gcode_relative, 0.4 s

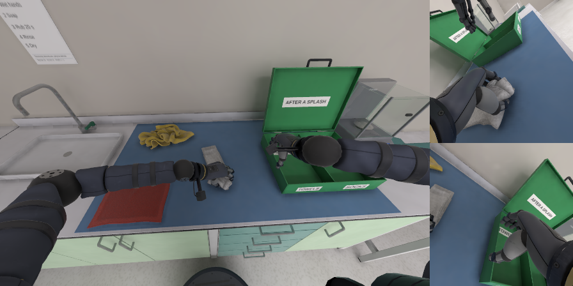R 479 -277 1070, 21 -3 -98, 97 -13 21, 80, tips 15 -1 124, 21 94 125, 3 95 125, -13 95 122, -28 96 107. L 467 -81 923, 9 -26 -96, -31 91 -27, 34, tips 15 -27 123, 21 -73 125, 4 -78 125, -13 -76 122, -28 -77 109. Base. Head -6 43. Camera 133 -8 1477, 73 -7 -68, -10 -100 0

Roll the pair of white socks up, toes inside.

T2 G91 G1 X-0.4 Y2.2 Z0.1 A-6.2 B-2.5 C0.2 S0.0
T2 M100 (thumb) 0.9 -8.2 -1.4
T2 M100 (index) 0.0 8.5 -0.9
T2 M100 (middle) 0.0 7.7 0.1
T2 M100 (ring) 0.0 8.1 0.0
T2 M100 (little) -0.1 6.8 0.0
